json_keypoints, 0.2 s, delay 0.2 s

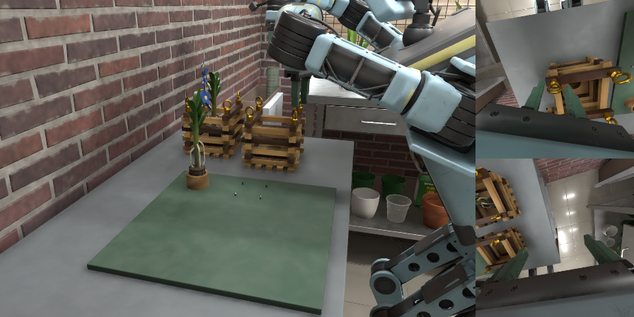R 534 -284 287, 0 0 -100, 0 -100 0, 110. L 412 -68 167, 0 1 -100, 35 94 1, 39. Base. Camera 253 1066 433, 27 -89 -36, -96 -29 0
{"right": {"points": [533.5, -283.8, 406.8, 533.6, -218.8, 286.8, 533.6, -348.8, 286.8]}, "left": {"points": [412.0, -68.8, 286.5, 422.3, -40.2, 166.7, 401.4, -95.8, 166.3]}, "base": [0.0, 0.0, 0.000]}

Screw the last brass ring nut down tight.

{"right": {"points": [533.5, -283.8, 406.7, 533.6, -218.8, 286.7, 533.6, -348.8, 286.7]}, "left": {"points": [411.7, -68.0, 286.8, 395.0, -43.7, 166.7, 428.8, -92.5, 166.8]}, "base": [0.0, -0.1, 0.000]}
